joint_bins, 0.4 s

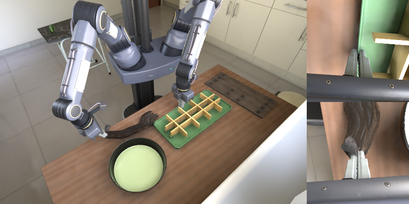R joints 14 42 -36 78 23 69 32, 446 -441 96, -5 33 -94, 99 12 -1, 1. L joints -28 59 2 100 -34 36 -21, 414 -25 19, 1 -1 -100, 99 16 0, 3. Torso joints 512. Base. Camera 946 -443 748, -62 30 -72, 47 88 -4

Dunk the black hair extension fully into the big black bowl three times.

159 151 143 108 143 150 111 0 128 128 128 128 128 128 128 0 128 128 128 128
